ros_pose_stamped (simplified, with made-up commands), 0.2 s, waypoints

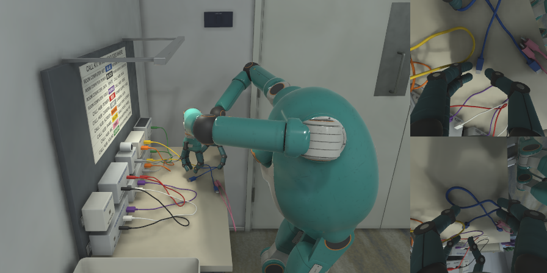R 339 -261 25, 14 43 -89, -95 30 0, 66, tips 0 -42 145, 12 41 146, -12 41 147. L 419 -168 56, 3 3 -100, -75 66 0, 21, tips 0 20 145, 12 -19 146, -12 -18 146. Base. Camera 339 1010 682, 2 -93 -38, -100 -2 -1
right_pose: {position: {x: 0.3389, y: -0.2608, z: 0.0254}, orientation: {x: -0.574, y: 0.786, z: 0.138, w: 0.187}}
right_gripper: {position: 0.0662}
right_thumb: {thumb_x: 0.0000, thumb_y: -0.0425, thumb_z: 0.1455}
right_index: {index_x: 0.0115, index_y: 0.0408, index_z: 0.1461}
right_middle: {middle_x: -0.0115, middle_y: 0.0409, middle_z: 0.1466}
left_pose: {position: {x: 0.4193, y: -0.1675, z: 0.0561}, orientation: {x: -0.411, y: 0.911, z: 0.007, w: 0.017}}
left_gripper: {position: 0.0210}
left_thumb: {thumb_x: 0.0000, thumb_y: 0.0196, thumb_z: 0.1453}
left_index: {index_x: 0.0115, index_y: -0.0186, index_z: 0.1461}
left_middle: {middle_x: -0.0115, middle_y: -0.0184, middle_z: 0.1464}
base: {forward: 0.0000, left: 0.0000, turn_left: 0.000}

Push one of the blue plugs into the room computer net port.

right_pose: {position: {x: 0.3388, y: -0.2606, z: 0.0257}, orientation: {x: -0.574, y: 0.786, z: 0.138, w: 0.187}}
right_gripper: {position: 0.0661}
right_thumb: {thumb_x: 0.0000, thumb_y: -0.0430, thumb_z: 0.1452}
right_index: {index_x: 0.0115, index_y: 0.0417, index_z: 0.1471}
right_middle: {middle_x: -0.0115, middle_y: 0.0404, middle_z: 0.1465}
left_pose: {position: {x: 0.4178, y: -0.1665, z: 0.0387}, orientation: {x: -0.375, y: 0.927, z: 0.006, w: 0.018}}
left_gripper: {position: 0.0211}
left_thumb: {thumb_x: 0.0000, thumb_y: 0.0197, thumb_z: 0.1451}
left_index: {index_x: 0.0115, index_y: -0.0190, index_z: 0.1462}
left_middle: {middle_x: -0.0115, middle_y: -0.0180, middle_z: 0.1463}
